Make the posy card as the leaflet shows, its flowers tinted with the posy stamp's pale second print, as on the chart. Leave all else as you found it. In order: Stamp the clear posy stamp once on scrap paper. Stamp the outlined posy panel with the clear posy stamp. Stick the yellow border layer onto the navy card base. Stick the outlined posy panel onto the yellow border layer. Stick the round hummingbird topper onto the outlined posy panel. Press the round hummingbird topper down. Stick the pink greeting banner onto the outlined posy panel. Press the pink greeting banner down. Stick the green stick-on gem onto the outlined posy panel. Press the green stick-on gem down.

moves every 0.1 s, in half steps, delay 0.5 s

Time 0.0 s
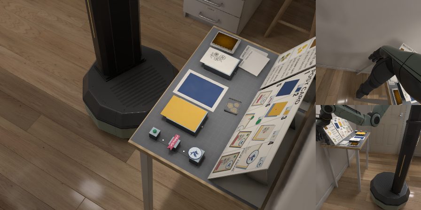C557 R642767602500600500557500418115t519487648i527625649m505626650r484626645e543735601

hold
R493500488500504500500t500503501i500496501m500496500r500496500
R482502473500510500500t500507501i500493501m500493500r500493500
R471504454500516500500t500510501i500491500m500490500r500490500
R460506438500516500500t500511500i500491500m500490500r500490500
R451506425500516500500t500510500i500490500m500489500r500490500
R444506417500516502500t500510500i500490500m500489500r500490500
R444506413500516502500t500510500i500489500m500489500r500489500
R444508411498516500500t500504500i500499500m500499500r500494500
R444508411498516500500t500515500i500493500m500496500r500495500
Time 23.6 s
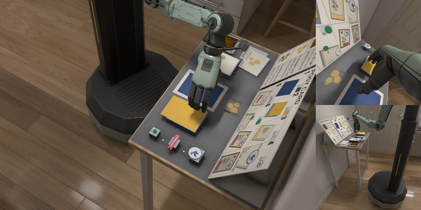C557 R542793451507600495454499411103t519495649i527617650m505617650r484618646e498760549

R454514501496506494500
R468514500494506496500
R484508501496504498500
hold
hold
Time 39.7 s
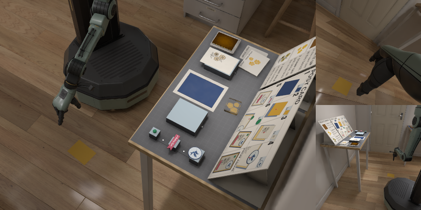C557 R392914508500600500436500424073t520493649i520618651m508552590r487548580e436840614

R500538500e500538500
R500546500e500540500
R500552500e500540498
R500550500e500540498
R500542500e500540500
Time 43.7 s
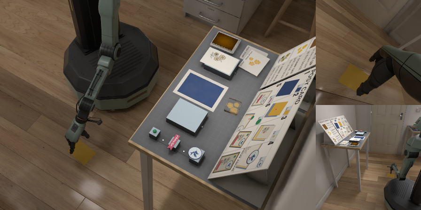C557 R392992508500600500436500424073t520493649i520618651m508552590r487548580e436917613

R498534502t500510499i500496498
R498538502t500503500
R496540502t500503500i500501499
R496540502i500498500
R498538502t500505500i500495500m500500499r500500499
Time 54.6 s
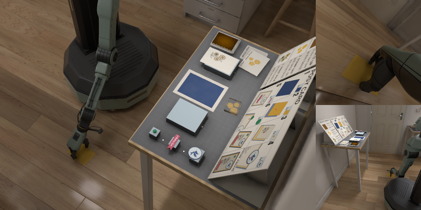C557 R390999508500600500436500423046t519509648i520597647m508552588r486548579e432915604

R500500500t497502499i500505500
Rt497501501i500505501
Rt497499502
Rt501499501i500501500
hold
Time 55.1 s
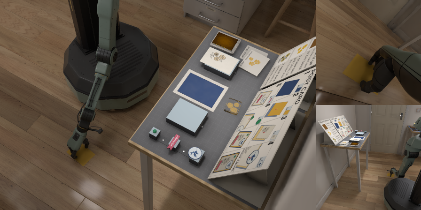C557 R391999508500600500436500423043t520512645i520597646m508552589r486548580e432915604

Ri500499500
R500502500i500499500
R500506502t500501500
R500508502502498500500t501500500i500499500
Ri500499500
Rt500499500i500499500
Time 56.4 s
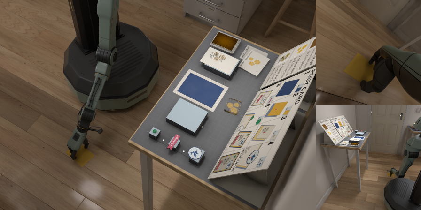C557 R390999507499600499437499423044t519513645i519600646m508552589r486548580e432915603

R497498486517502519500t499500500i499499499
R499500490517502519500
R501502492515502517500
R502502496511502513500
R500502498
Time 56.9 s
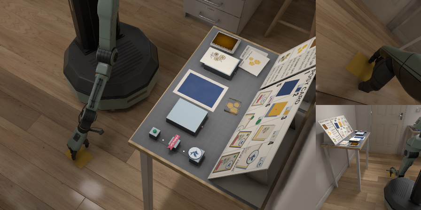C557 R390999507494600505436500423056t520505649i520608651m508552589r486548580e433915603

R500500500502500502500
R500500500
hold
hold
R496500496500502500500
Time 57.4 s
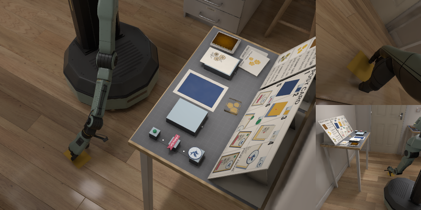C557 R389999505480596518434500425055t519505649i519607650m508552589r486548580e433911592

R487500491500506500500
R483498487500508500500
R485498487500508500500
R489502491
R496506496500502500500
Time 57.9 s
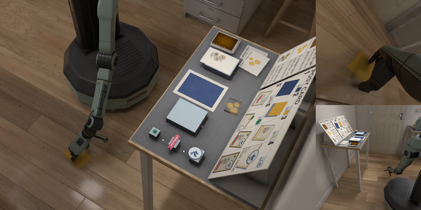C557 R389999505479596519434500425055t519505649i519607650m508552589r486548580e433911591

R500506498
R500506500
R500506502
R500508502
Ri501501500
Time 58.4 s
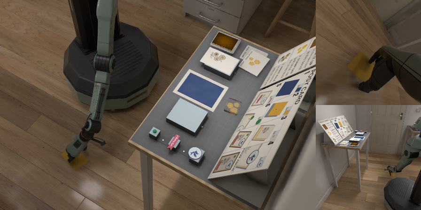C557 R386999502480596520430500429055t519505649i519607650m508552589r486548580e431908584

hold
Ri502502500
hold
Ri502501500
R500504504t500503500i501497500
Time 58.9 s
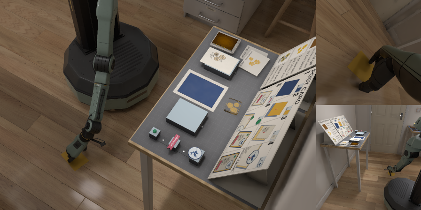C557 R386999502480596519430499429055t519505649i518605650m508552589r486548580e431907582

R500500504t501506499i501495498
R500500504498500494500t501509495i501494497
R498500504491500489500t500507494i500494494
R496498504487500487500t500504493i500495492
R494498504485498485500i500497494
R494500506485500485500t500502498i500499500
R496500504485500485500t500501498i500500499
R498498502487500489500t498501498i500500499
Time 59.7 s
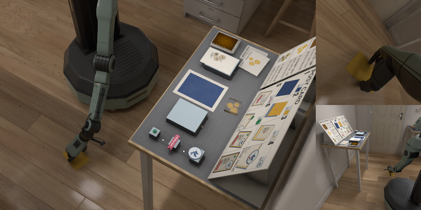C557 R386999502483597518430500429044t520513646i520600647m508552589r486548580e431908584

Rt500500498
hold
hold
R500500500t500499501
Rt500496506i500504506
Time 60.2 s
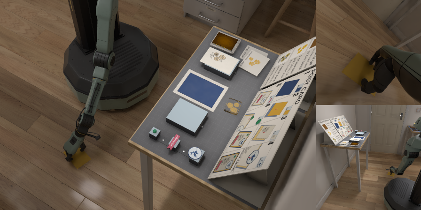C557 R385999503496600504430501429038t520517640i520595641m508552589r486548580e429912594

Rt500495509i500506510
Rt499492508i500505507
Rt497491504i500509503
Rt498490502i500511501
Rt501488501i500513501
Rt503488500i500511500
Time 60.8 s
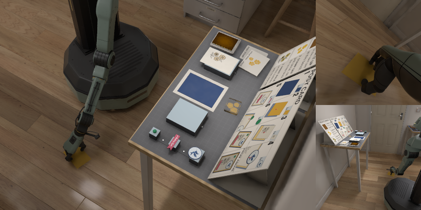C557 R385999503498600503430500429040t520515640i520597642m508552589r486548580e429912595

Rt501489499i500509499
Rt500493499i500506499
hold
Ri500501500
hold
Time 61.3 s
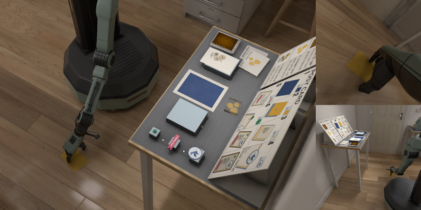C557 R385999503497600503430500429064t518500649i519614650m508552589r486548580e429912595

hold
hold
hold
Ri501500500
hold
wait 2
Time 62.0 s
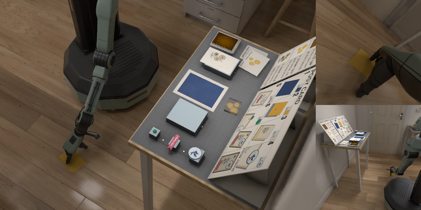C557 R385999503497600503430500429080t519489648i519623649m508552589r486548580e429912595

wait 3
Ri499500500
hold
Ri499498500
Ri500497500
hold
Ri500498500
Ri500497501
Ri500495502
Ri500494502
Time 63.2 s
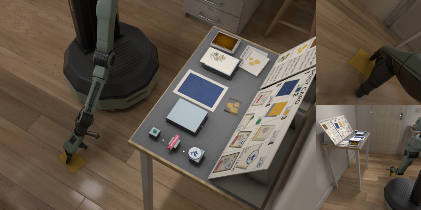C557 R385999503497600503430500429079t519489648i519623649m508552589r486548580e429912595

Ri501495501
Ri501496501
hold
Ri500504499
Ri499508498
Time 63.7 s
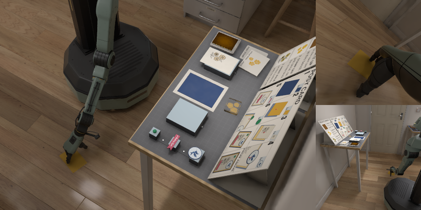C557 R385999503497600503430500429077t519489648i519618650m508552589r486548580e429912595

Ri499509498
Ri499507498
hold
Ri500501499
Ri500499500
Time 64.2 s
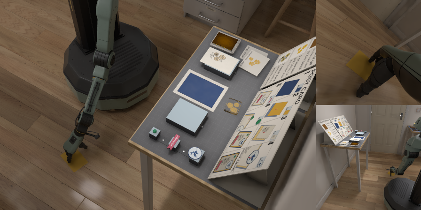C557 R385999503497600503430500429074t519489648i520613651m508552589r486548580e429912595

Ri501498501
Ri501496501
Ri501495501
Ri500495501
Ri500496501
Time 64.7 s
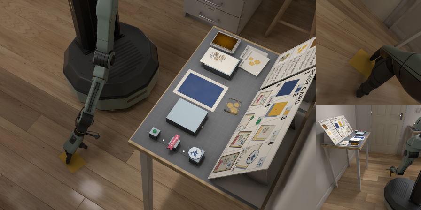C557 R385999503497600503430500429079t519489648i519623649m508552589r486548580e429912595

Ri500495501
Ri500496501
Ri500496501
Ri499505500
Ri499509498
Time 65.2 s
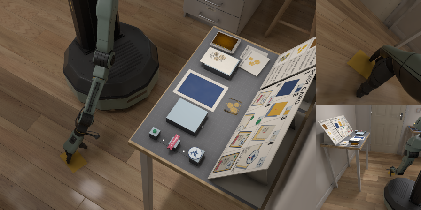C557 R385999503497600503430500429077t519489648i520617650m508552589r486548580e429912595

Ri500510497
Ri500507498
Ri500509497
Ri500508497
Ri500505498
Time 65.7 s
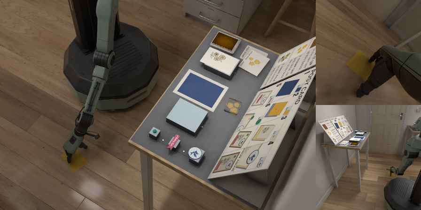C557 R385999503497600503430500429074t519489648i520612651m508552589r486548580e429912595

Rt500503501i500501500
Rt501507501i500496501
Rt500510501i500491501
Rt500511500i500489501
Rt500509499i500490499
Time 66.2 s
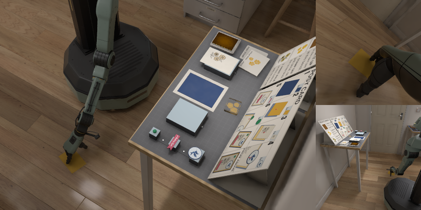C557 R385999503497600503430500429079t519489648i520622649m508552589r486548580e429912595

Rt500509499i500491499
Rt500508499i500491498
Rt500508495i500491493
Rt501510487
Rt500503495i500496492
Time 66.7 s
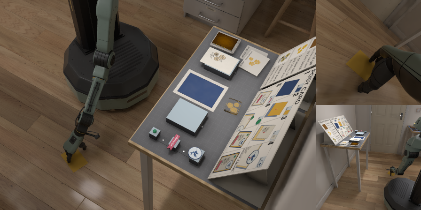C557 R385999503497600503430500429061t520501649i520611651m508552589r486548580e429912595

Ri500497493
Rt500501497
Rt500506495i500498502r500500499
Rt499502497i500500499r501500500
Rt499501500i500497498
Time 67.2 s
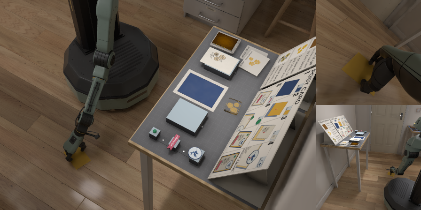C557 R385999503497600503430500429039t521517640i520597643m508552589r486548580e429912595

Rt500505500i501493497m500500497r500500498
Rt501500498i500501500m500500501r499500500
Rm500500501
Rr500500501
hold
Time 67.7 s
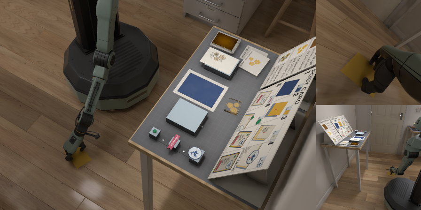C557 R385999503497600503430500429035t520519637i520593638m508552589r487548580e429912595

hold
hold
hold
hold
hold
hold
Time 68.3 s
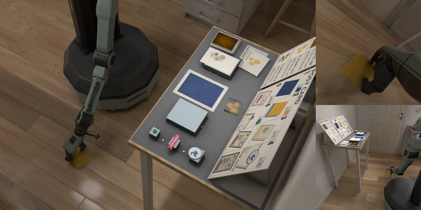C557 R385999503497600503430500429035t520518636i520594637m508552590r487548580e429912595

hold
R500502500
R500506500496500502500
R500508500
R502508502496500502500
R500504500494500502500
R500506502
R500506502498500500500
R500508500
R500508500
R500506500
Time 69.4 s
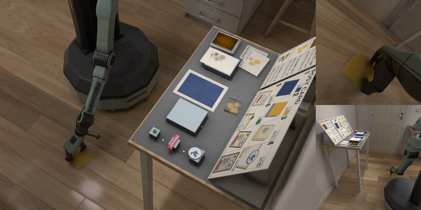C557 R385999503496600500430497429036t520518636i520594637m508552590r487548580e430912595

R500506502t500501500
R500506502
hold
Rt501500501
R498504500498500502500t501498504i500501502
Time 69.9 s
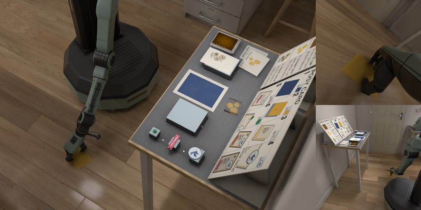C557 R385999503496600498430496429036t520518635i520594637m508552590r487548580e429912595

Rt500497506i499503504
R498504500t500497506
R498506502
R498508504t500500503i500500501
Rt500501501
Rt501501501
Rt502501501
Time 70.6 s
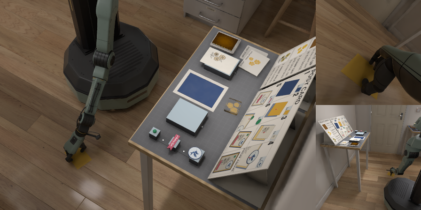C557 R385999502496600498430496429038t519517638i520596640m508552590r487548580e429912594

Rt503501501
hold
R499504508
R501496508
R500490504t502500501
R500486500t501499500
R500490500
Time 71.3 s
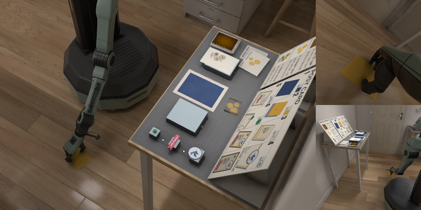C557 R385999502496600499430496429039t518517640i520597642m508552590r487548580e429912594

R500496500t500499500
Rt499499500
Rt499499500
hold
Rt499498501i500501502
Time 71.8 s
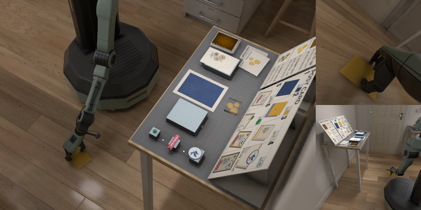C557 R385999503495600498430495429038t521517641i520597642m508552590r487548580e430913597

R502500500502502500500t500496505i500505508
R504500498504506502500t494495507
R504498498506508502500t500494506i500507504
R504496500506508502500t501497503
R504498500506508502500t505499501
R504500498506508502500t504499500
R504500498508508499500t503498500
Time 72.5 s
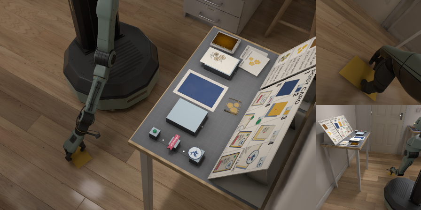C557 R385999503495600499429496429043t520514642i519600646m508552590r487548580e430913597

R502498498506506500500t500497500
R502498500504504500500t498497500
hold
R500500498t498499500
Rt498499500
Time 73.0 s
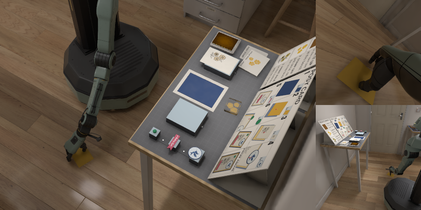C557 R386999503494600504424498435051t522509648i519606650m508552590r487548580e431912593

hold
hold
Rt499500500
Rt499503500i500497500
Rt500506500i500493497
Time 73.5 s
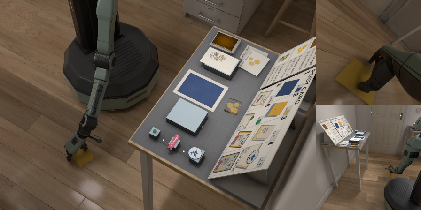C557 R386999503494600508422501437055t521505649i519606650m508552590r487548580e431911591

Rt501508496i501490491
Rt501510489i501490486
Rt502511483i502491484
Rt502509485i502492490
Rt502508491i502491496
Rt501509496
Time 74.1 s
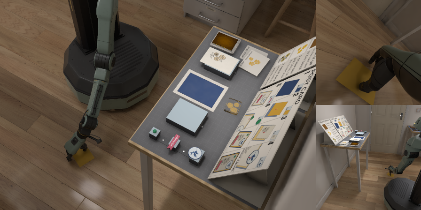C557 R386999502494600508422501437051t519507649i519602649m508552590r487548580e431911591

Rt500509499i501495500
Ri501495500
Rt500502500i500496500
Ri500498500
Rt500501500
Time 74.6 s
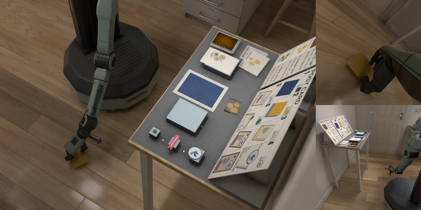C557 R386999502494600508422501437027t522524630i522586631m508552590r487548580e431911591

Rt500499499i500498499
Rt501504498i501495498m500500498r500500498
Rt500507497i501492497m500500496r500500496
Rt500507498
Rt499499501i499505502m500500502r500500502
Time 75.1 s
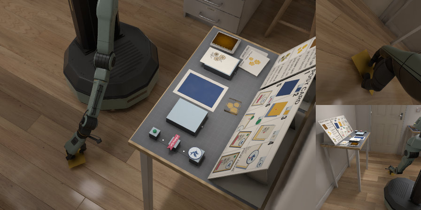C557 R386999502494600508422501437015t522532629i523579631m508552590r487548580e431911591

Rt500496503m500500503
R500502500t500496502i499506502
R500504500502500498500m500500501
R500506500502500496500
R500506500502500496500
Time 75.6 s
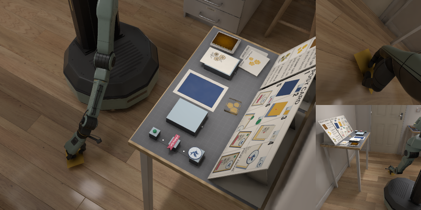C557 R386999502494600508422501437007t523537627i524573628m508552587r487549577e431911591

R500508500
R498506500502502496500
R498506500
R498506500502500496500
R500506500
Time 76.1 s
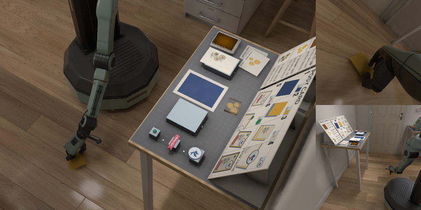C557 R386999502496600509422502437012t522534629i523579631m508552589r487549579e430910589

R500506500502500498500
R500504500502500496500
R498504500502500496500
R498504498502500498500
R500502498502500498500
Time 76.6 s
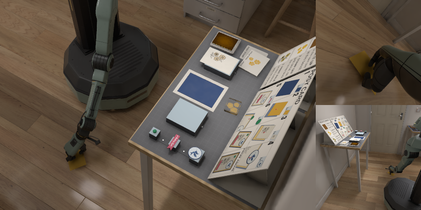C557 R386999502499599510422506438012t522534629i523579631m508552589r487549579e429909587

R500504500
R500506500
R500506500
R500506500
R500504500
